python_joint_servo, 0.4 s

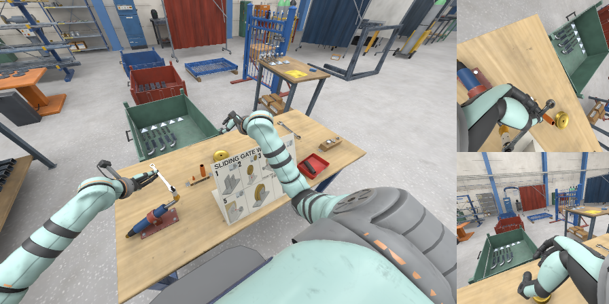R joints 18 25 3 120 49 -89 101, 522 -253 336, 50 61 -62, 77 -64 0, 17, tips 14 19 91, 14 60 92, 5 36 62. L joints 38 38 -46 102 66 -60 172, 509 41 232, 37 -91 -17, -28 -29 92, 0, tips 13 -34 104, 19 -44 105, 5 -44 105. Torso joints 439. Base. Head -29 46. Camera 69 -37 713, 61 -33 -72, -48 -88 0
right.servo_j([0.315, 0.442, 0.061, 2.090, 0.860, -1.558, 1.756])
right.gripper.move(0.017)
right.move_thumb(0.014, 0.019, 0.091)
right.move_index(0.014, 0.060, 0.092)
right.move_middle(0.005, 0.036, 0.062)
left.servo_j([0.664, 0.671, -0.802, 1.783, 1.153, -1.051, 2.999])
left.gripper.move(0.000)
left.move_thumb(0.013, -0.034, 0.104)
left.move_index(0.019, -0.044, 0.105)
left.move_middle(0.005, -0.044, 0.105)
torso.move(0.439)
base.move(0.000, 0.000, 0.000)
head.move(-0.498, 0.799)

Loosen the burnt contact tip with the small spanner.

right.servo_j([0.318, 0.441, 0.059, 2.085, 0.858, -1.557, 1.755])
right.move_index(0.015, 0.061, 0.091)
right.move_middle(0.005, 0.036, 0.061)
left.servo_j([0.422, 0.407, -0.478, 1.856, 0.991, -1.379, 3.013])
left.move_thumb(0.016, -0.064, 0.087)
left.move_index(0.016, -0.029, 0.097)
left.move_middle(0.003, -0.026, 0.094)
head.move(-0.499, 0.797)
